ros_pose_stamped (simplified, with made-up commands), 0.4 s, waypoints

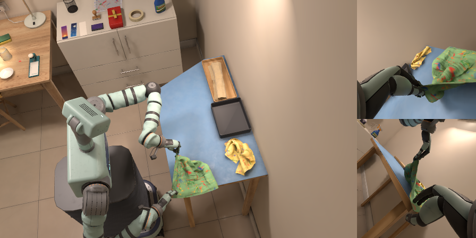R 356 -183 -1, 41 31 -86, 69 51 51, 32, tips 13 22 105, 18 64 105, 3 69 106. L 429 10 117, 14 0 -99, -99 0 -14, 0, tips 14 -34 106, 19 -45 106, 3 -39 106. Base. Camera 431 -734 1616, 2 53 -85, 98 -19 -9
right_pose: {position: {x: 0.3564, y: -0.1833, z: -0.0013}, orientation: {x: 0.433, y: 0.862, z: 0.237, w: 0.118}}
right_gripper: {position: 0.0318}
right_thumb: {thumb_x: 0.0129, thumb_y: 0.0218, thumb_z: 0.1047}
right_index: {index_x: 0.0180, index_y: 0.0635, index_z: 0.1054}
right_middle: {middle_x: 0.0032, middle_y: 0.0690, middle_z: 0.1055}
left_pose: {position: {x: 0.4294, y: 0.0098, z: 0.1169}, orientation: {x: -0.705, y: 0.706, z: -0.049, w: 0.048}}
left_gripper: {position: 0.0000}
left_thumb: {thumb_x: 0.0142, thumb_y: -0.0345, thumb_z: 0.1059}
left_index: {index_x: 0.0191, index_y: -0.0450, index_z: 0.1064}
left_middle: {middle_x: 0.0032, middle_y: -0.0385, middle_z: 0.1057}
base: {forward: 0.0000, left: 0.0000, turn_left: 0.000}

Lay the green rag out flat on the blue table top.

right_pose: {position: {x: 0.3602, y: -0.1807, z: 0.0008}, orientation: {x: 0.433, y: 0.862, z: 0.235, w: 0.118}}
right_gripper: {position: 0.0215}
right_thumb: {thumb_x: 0.0130, thumb_y: 0.0247, thumb_z: 0.1049}
right_index: {index_x: 0.0175, index_y: 0.0614, index_z: 0.1049}
right_middle: {middle_x: 0.0032, middle_y: 0.0558, middle_z: 0.1050}
left_pose: {position: {x: 0.4295, y: 0.0099, z: 0.1170}, orientation: {x: -0.705, y: 0.706, z: -0.049, w: 0.048}}
left_thumb: {thumb_x: 0.0136, thumb_y: -0.0498, thumb_z: 0.1011}
left_index: {index_x: 0.0171, index_y: -0.0339, index_z: 0.1023}
left_middle: {middle_x: 0.0038, middle_y: -0.0343, middle_z: 0.1033}
base: {forward: -0.0001, left: -0.0001, turn_left: 0.000}
